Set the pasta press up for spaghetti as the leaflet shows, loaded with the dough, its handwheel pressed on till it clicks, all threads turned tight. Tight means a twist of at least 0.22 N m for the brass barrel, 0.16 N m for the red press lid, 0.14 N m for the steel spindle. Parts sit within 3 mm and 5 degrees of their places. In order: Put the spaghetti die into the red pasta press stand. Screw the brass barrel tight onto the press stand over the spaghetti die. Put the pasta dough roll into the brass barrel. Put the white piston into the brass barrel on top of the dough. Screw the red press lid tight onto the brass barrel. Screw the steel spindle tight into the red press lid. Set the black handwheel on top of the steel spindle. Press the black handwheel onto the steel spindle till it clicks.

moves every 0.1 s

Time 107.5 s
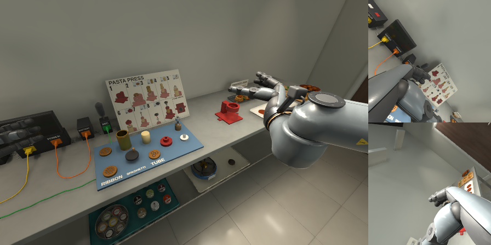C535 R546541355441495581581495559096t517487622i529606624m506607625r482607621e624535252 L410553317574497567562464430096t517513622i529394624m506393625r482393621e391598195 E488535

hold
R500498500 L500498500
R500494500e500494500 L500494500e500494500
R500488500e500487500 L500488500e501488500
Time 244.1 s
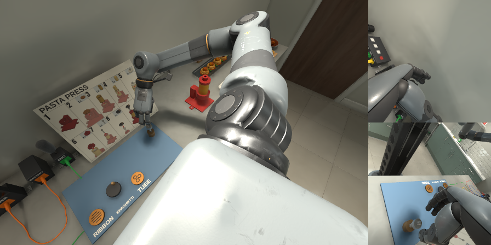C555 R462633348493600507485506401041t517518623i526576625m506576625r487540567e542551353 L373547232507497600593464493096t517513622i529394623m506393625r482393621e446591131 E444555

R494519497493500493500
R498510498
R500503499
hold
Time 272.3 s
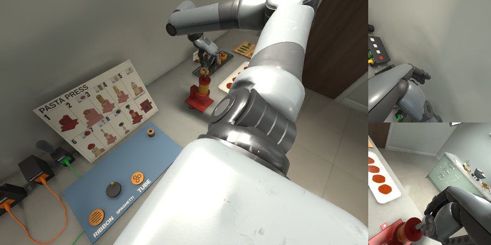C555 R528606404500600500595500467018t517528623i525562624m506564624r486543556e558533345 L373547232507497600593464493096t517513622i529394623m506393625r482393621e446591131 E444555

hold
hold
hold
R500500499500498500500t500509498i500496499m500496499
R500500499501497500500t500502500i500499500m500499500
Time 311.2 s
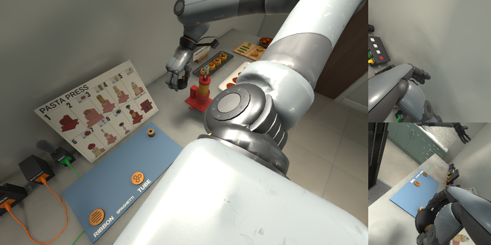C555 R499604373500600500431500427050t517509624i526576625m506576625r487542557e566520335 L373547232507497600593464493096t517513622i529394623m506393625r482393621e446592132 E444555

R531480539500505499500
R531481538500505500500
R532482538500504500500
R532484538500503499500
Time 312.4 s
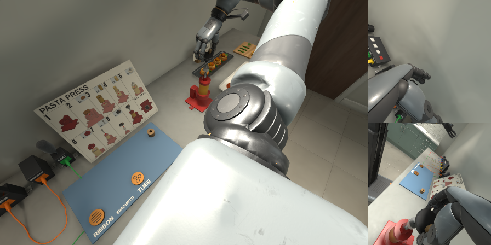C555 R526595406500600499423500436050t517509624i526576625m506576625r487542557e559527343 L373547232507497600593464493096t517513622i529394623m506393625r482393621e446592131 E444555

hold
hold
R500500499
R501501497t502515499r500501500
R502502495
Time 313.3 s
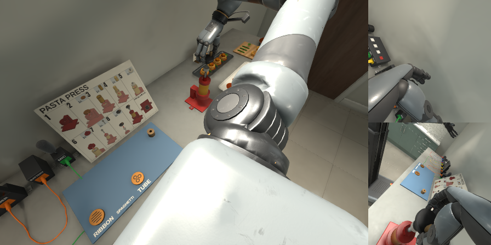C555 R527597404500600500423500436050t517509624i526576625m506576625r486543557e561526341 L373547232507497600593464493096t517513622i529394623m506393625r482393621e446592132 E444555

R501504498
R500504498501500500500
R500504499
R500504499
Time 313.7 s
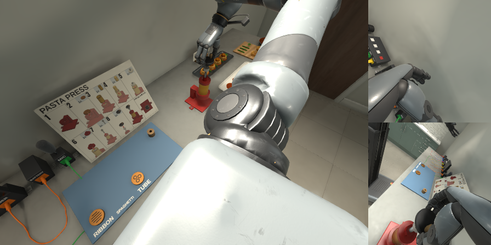C555 R527599403500600501423501436050t517509624i526576625m506576625r486543557e561526341 L373547232507497600593464493096t517513622i529394623m506393625r482393621e446592132 E444555

R500505500
R500506500
R500506500
R500505500
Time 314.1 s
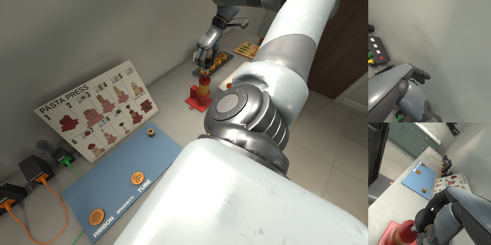C555 R527601403500600500423500436050t517509624i526576625m506576625r486543557e561526341 L373547232507497600593464493096t517513622i529394624m506393625r482393621e446592131 E444555

R500505500
R500505500
R500504500
R500500500
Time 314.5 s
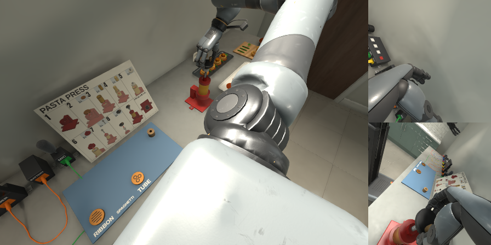C555 R527603403500600501423501436050t517509624i526576625m506575625r486543557e561527342 L373547232507497600593464493096t517513622i529394623m506393625r482393621e446592132 E444555

hold
hold
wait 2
R500500500
Rt500508500i500496500m500496499
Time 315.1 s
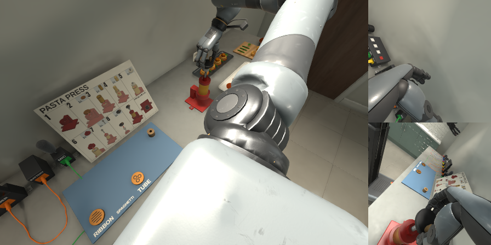C555 R527603403500600500423500436051t517508624i526577625m506576625r486543557e561527341 L373547232507497600593464493096t517513622i529394623m506393625r482393621e446592132 E444555

Rt500501500i500499500m500499500
Rt500499500i500501500m500501500
Rt500499500i500502500m500502500
Rt500498500i500502500m500502500
Rt500498500i500503500m500503500
Rt500496500i501508500m500508500r500499503
Rt500499500i501507500m500508500r500499505
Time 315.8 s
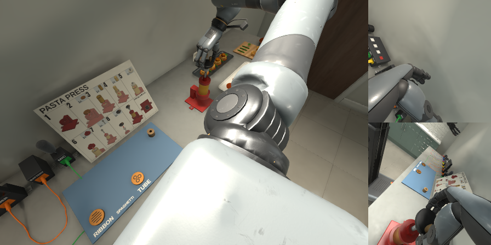C555 R527603403500600500423501436060t517505624i527582625m506581625r487542557e561527341 L373547232507497600593464493096t517513622i529394624m506393625r482393621e446592131 E444555

Rt500501500r500499505
Rt500503500r500499505
R501498500500497500500t500503500r500499505
R502493500499490500500
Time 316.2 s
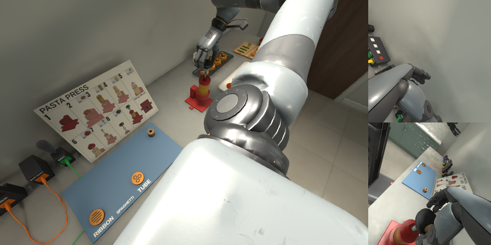C555 R527602403500600500424501434063t517506624i527586625m506586625r487541564e560527341 L373547232507497600593464493096t517513622i529394623m506393625r482393621e446592132 E444555

R502489501499485500500
R502488501500483500500r500500501
R502491500500480500500
R501495500500473500500
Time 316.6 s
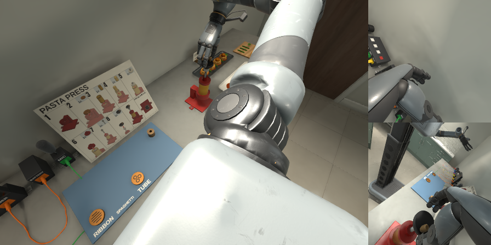C555 R528598403500600500444500417062t517507624i527586625m506586625r487540566e557529344 L373547232507497600593464493096t517513622i529394623m506393625r482393621e446592131 E444555

R500499500500467500500
R500500500501466499500
R499500500501473499500
R499500500500486499500
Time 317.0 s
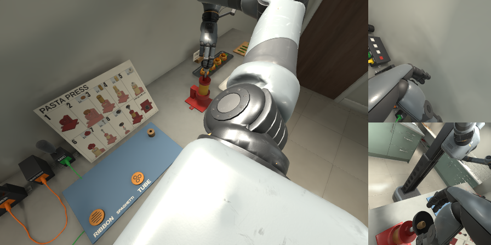C555 R528597403500600500488500401062t517507624i527586625m506586625r487540566e553532347 L373547232507497600593464493096t517513622i529394623m506393625r482393621e446592131 E444555

hold
R501500500500500500500
hold
hold
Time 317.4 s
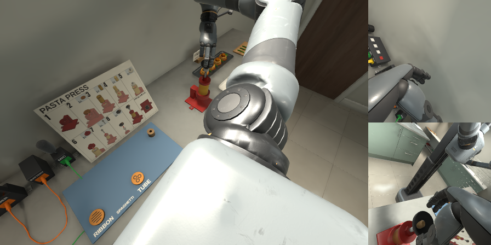C555 R528597403500600500491500400062t517507624i527586625m506586625r487540566e552533348 L373547232507497600593464493096t517513622i529394623m506393625r482393621e446592132 E444555

Rt500505500i500496500m500495500
Rt500511500i499490500m500489500
Rt500512500i499489500m500488500
Rt500501500i500500499m500499499
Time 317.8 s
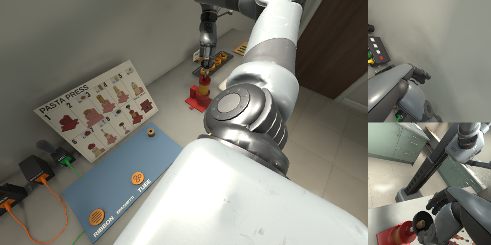C555 R528597403500600500491500400044t517516624i526577625m506577625r487540566e552533348 L373547232507497600593464493096t517513622i529394623m506393625r482393621e446592132 E444555

Rt500505500i500498500m500497499r500500499
Rt500502500i500496500m500497500r500500501
Rt500504500i500495500
Ri500499500m500499500r500500501
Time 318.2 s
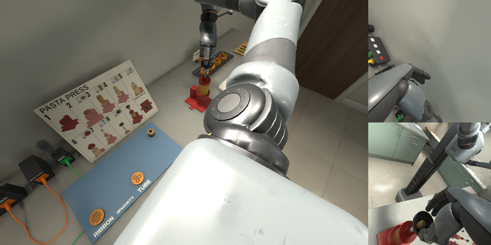C555 R528597403500600500491500400037t517519624i526574625m506573625r487540567e552533348 L373547232507497600593464493096t517513622i529394623m506393625r482393621e446592131 E444555

Rt500507499i500497500m500497499r500500498
Rt500501500i500499500m500499500r500500499
R500501499t500505499i500496499m500497499r500500499
R500503499t500498500i500500499m500501500r500500501
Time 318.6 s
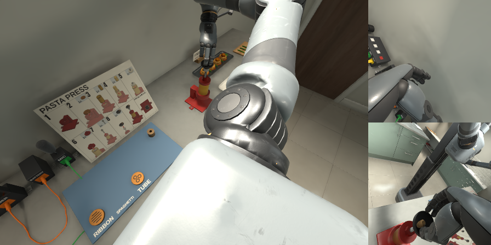C555 R528598403500600500491500400031t517523623i526571624m506571624r487540566e552533347 L373547232507497600593464493096t517513622i529394623m506393625r482393621e446592131 E444555

R500505500i500501500
R500506500
R500506500
R500507500m500501501
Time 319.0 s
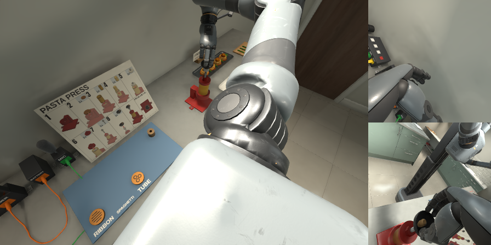C555 R528599403500600500491500400035t517520623i526573624m506571623r487540567e552533348 L373547232507497600593464493096t517513622i529394623m506393625r482393621e446592132 E444555

R500508501
R500509502t500503500
R500510502t500508499i500498500m500500501r500500498
Rr500500497
Ri500498500r500500497
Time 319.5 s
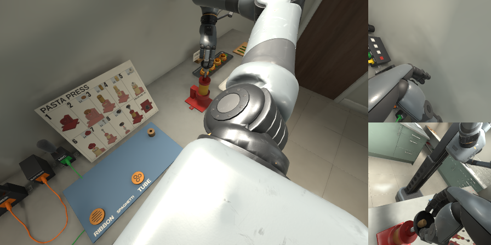C555 R528599404500600501491501400035t517520623i526572624m506571623r487540564e552533349 L373547232507497600593464493096t517513622i529394624m506393625r482393621e446592133 E444555

Rr500500497
hold
Rr500501498
R500512502r500501498
R500514502r500501498
R500515502
